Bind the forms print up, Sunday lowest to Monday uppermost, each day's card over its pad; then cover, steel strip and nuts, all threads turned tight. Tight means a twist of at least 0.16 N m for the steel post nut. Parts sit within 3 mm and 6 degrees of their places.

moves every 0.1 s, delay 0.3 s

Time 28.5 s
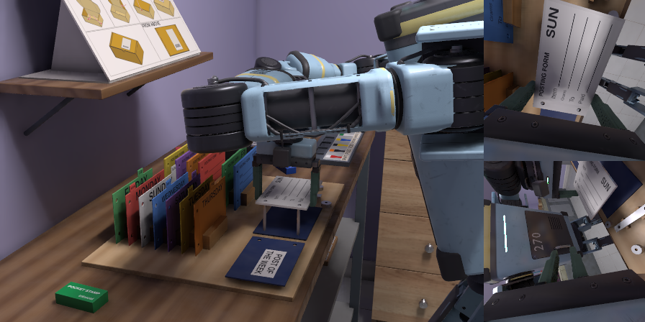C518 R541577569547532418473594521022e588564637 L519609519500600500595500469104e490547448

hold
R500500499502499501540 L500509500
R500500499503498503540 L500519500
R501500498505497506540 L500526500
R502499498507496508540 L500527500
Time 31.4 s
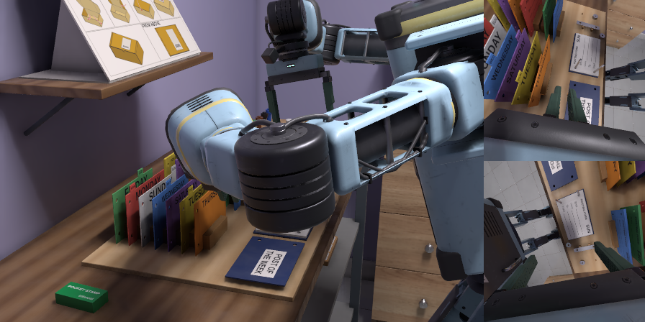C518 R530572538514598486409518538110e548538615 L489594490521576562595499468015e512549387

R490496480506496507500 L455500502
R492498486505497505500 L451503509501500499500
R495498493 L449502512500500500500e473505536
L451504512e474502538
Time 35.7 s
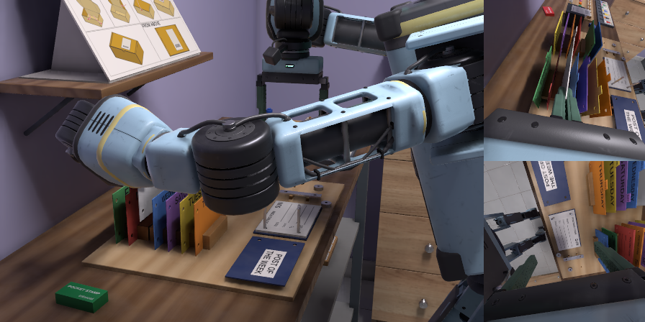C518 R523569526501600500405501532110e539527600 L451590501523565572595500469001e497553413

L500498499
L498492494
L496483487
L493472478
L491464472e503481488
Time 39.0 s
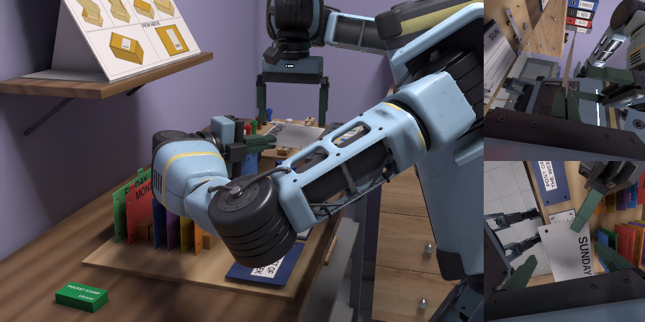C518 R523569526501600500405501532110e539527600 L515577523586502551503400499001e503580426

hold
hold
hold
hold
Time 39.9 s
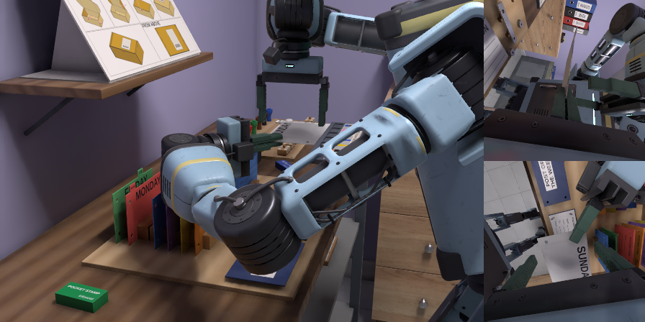C518 R523570526501600500405501532110e539528600 L517577524586500552500400500001e504581427

R500515501
R500512500
R500507500
R500502500500501501500
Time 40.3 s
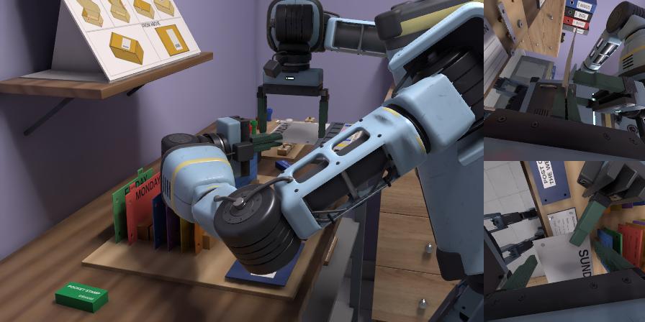C518 R524577527501600500406501533110e539532601 L517577525586500552500400500001e504581427

hold
R500500500500500500484
hold
hold
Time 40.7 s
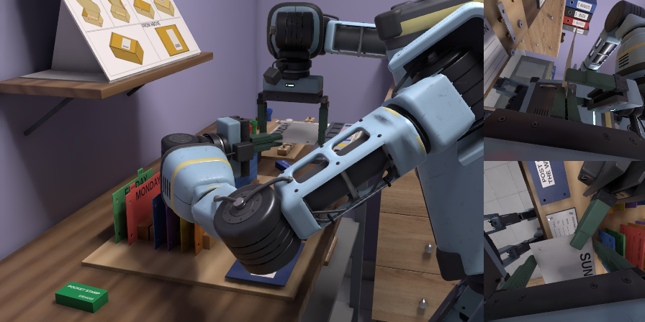C518 R524579527500600500406500533110e540533601 L517577524586500552500400500001e504581427

hold
L501500500500500500521
hold
hold
hold
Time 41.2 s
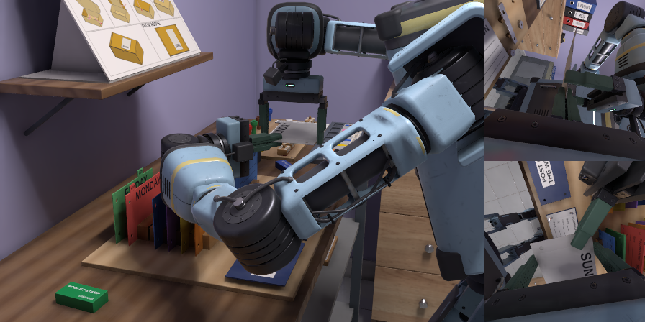C518 R524579527500600500406500533104e539533601 L516577525585500552500400500001e504581427

L498500499
L491500494
L483500489500500501500
R500506500 L479500481499501503500
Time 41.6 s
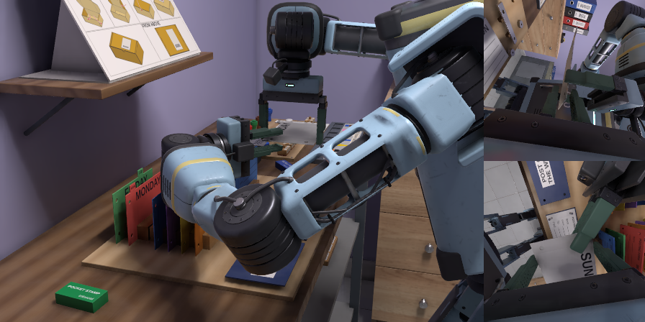C518 R524579527500600500406500533104e540533601 L517577524586500552500400500022e504581427

R499515500 L481499473499503506500
R498531500 L495499468499505510500
R498543501500499500500 L509499466498506514500
R499546501 L516499466498507516500e501482470
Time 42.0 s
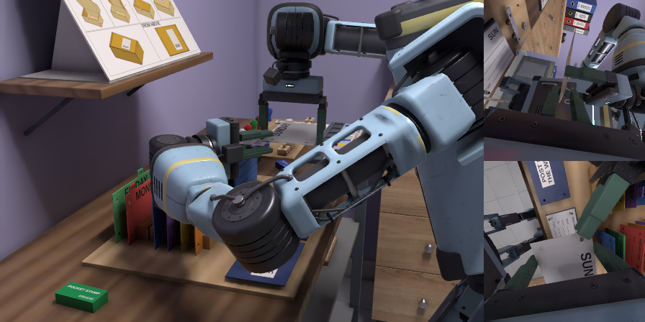C518 R524581527500600500406500533104e539535601 L509577518586503551503400500022e503578424

R499542500e502521500 L516498467498507516500
R500531500e502514500 L512499475498505512500
R500518500 L507499484499503508500
R500509500 L503501492500502504500
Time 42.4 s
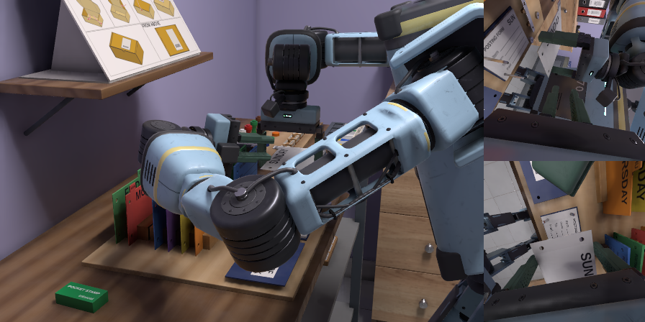C518 R523599527501600500405501532104e540545602 L513576503588523543524403502022e503571412

L501500498500501501500
L500500500
hold
hold
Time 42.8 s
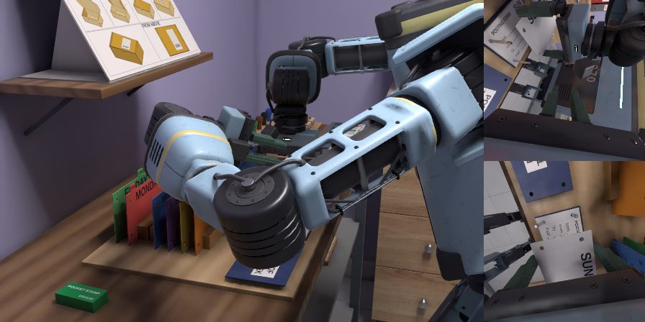C518 R523606527500600500405500532104e540548602 L515576497586532539535406501022e504568409

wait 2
R498500493
R496501485
R495502480
R495502480
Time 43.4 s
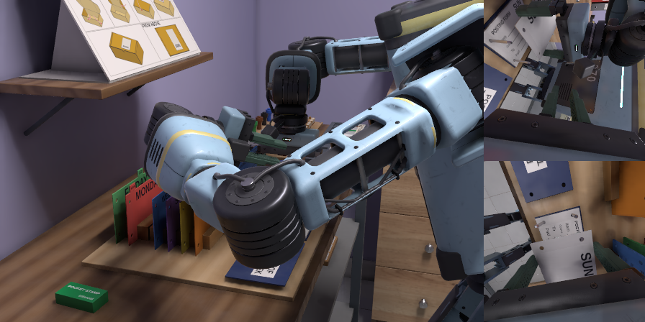C518 R522606525500600500405500532104e540548600 L515576497586532538534406502022e504568409

R496504487
R498506495
R499507499
R500507500
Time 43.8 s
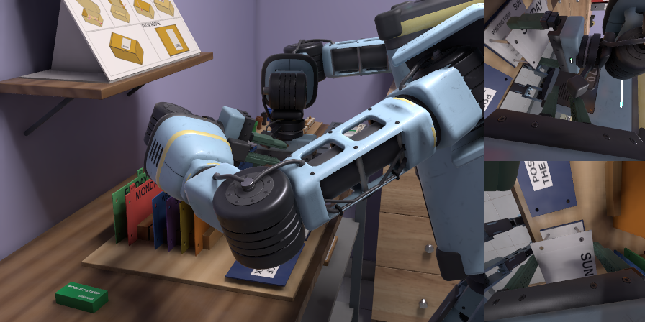C518 R520607518500600500405500532104e537549593 L515576497586532539534406501022e504568409

R500506500
R500504500
hold
R500500500
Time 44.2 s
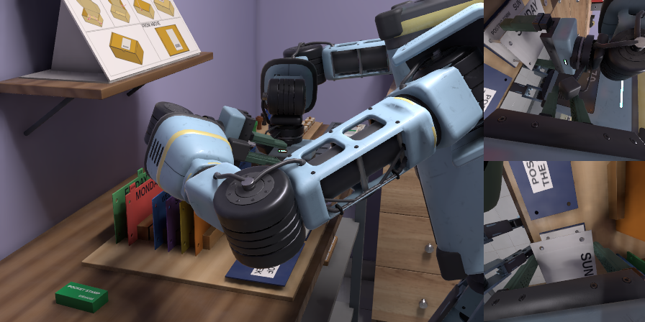C518 R520610518500600500405500532104e537551593 L515576497586532539534406501022e504569409

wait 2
R500509500 L501500499500501502540
R500519500 L501500498499502505540
R500524500 L501499497499503508540
R500524500 L501499496499504510540
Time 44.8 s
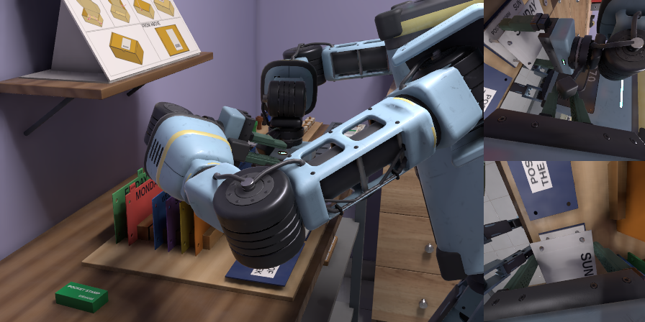C518 R520610518500600500405500532104e537552593 L515576497586532538535406501023e504568409

R500517500 L501500495499505512540
R500508500500500500510 L501500494498505512537
L501499494498505512500
L501499495498505511500
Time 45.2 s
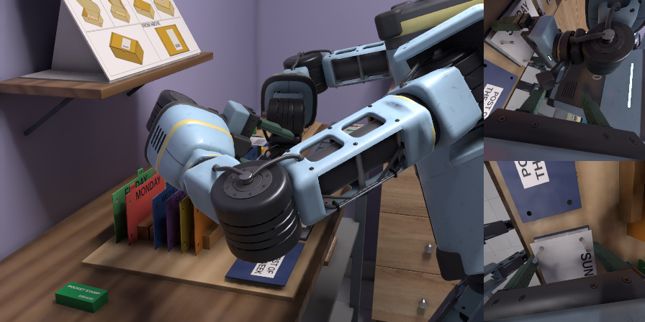C518 R520621518500600500405500532104e538557592 L516576495583546532549413500087e502565409

R500500500 L501499495499505511500
R500498500 L500500495499505512500
R500490500 L500499495498505512500
R500479500e497486502 L501499495498505511500
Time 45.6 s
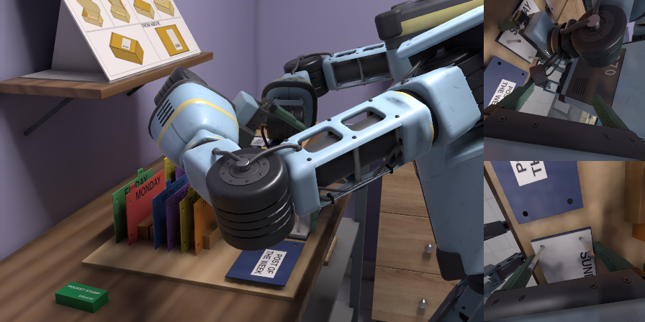C518 R520622518500600500405500532110e538557592 L516575493576559526562421499109e501561409

R500467502499500501500e497479505 L501499495499505511500
R500460506498500501460 L500499496499505512500
R499467518493500502460 L500498500498504512500
R498479532488500503460 L501498506498504511500
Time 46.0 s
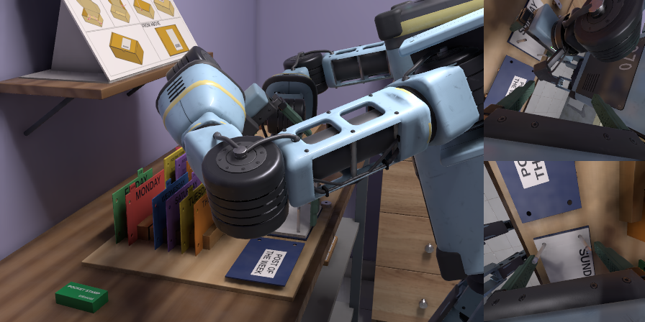C518 R520615518500600500405500532110e537552593 L517575491566572519574433495109e499558410

R497488543485500504460 L502497514498505511500
R496492547483499505460 L503496520499505512500
R496494548482499506460 L503496521499505512500
R496493548482500506500e561504552 L502497521498505511500e489487528
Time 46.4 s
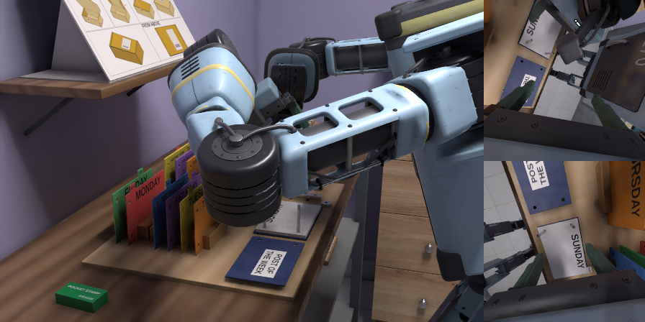C518 R520603528496599487405500532064e547549612 L517574492553584513585448491109e496554415

R496492548483500505500 L502497521498505511500e490480527
R496492549483500505500 L502496521499505512500e491476525
R496493549482500505500 L502496521499505512500e493479527
R497492549482500506500 L503496521499504511500e495484530
